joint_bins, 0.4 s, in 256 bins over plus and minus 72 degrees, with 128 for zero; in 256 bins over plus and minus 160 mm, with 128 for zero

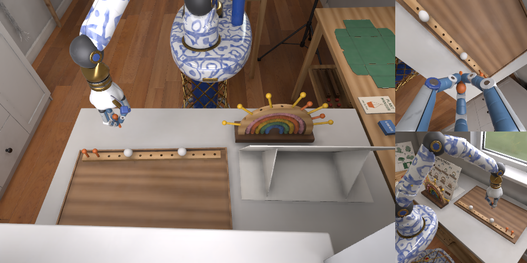R joints 19 34 -15 93 11 53 35, 496 -248 215, 2 -1 -100, 30 -95 1, 3, tips 0 -8 146, 7 4 146, -10 6 146. Torso joints 566. Base. Camera 992 50 836, -59 -6 -81, -4 100 -4

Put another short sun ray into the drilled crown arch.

114 107 129 140 121 135 136 0 128 128 128 128 128 128 128 128 128 128 128 128 128
